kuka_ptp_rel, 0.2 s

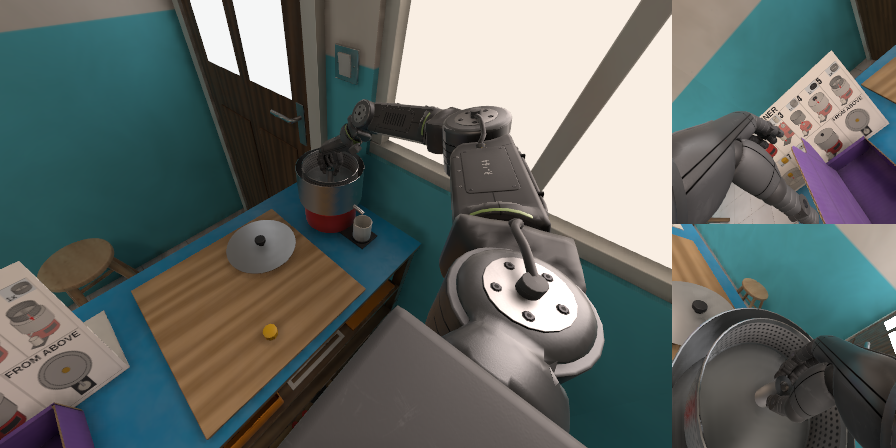R joints 88 69 -106 58 128 -45 -48, 566 -527 191, 2 2 -100, 94 35 2, 16, tips 13 25 104, 18 55 106, 3 54 105, -11 48 103, -23 50 92. L joints 135 86 -119 125 78 -73 40, 451 345 364, 0 0 -100, -100 0 0, 81, tips 13 10 103, 18 -89 104, 3 -90 105, -11 -90 102, -24 -88 86. Torso joints 815. Base. Head -47 47. Camera 108 -59 665, 46 -50 -73, -73 -68 0

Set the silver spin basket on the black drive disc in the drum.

R: PTP_REL {A1 -2.12, A2 -0.60, A3 0.79, A4 -1.06, A5 1.25, A6 0.85, A7 -1.53}
R: GRIP(1.5)
L: PTP_REL {A1 -0.17, A2 0.15, A3 -0.15, A4 0.16, A5 -0.28, A6 0.21, A7 0.08}
SET_torso({t1 2.0})
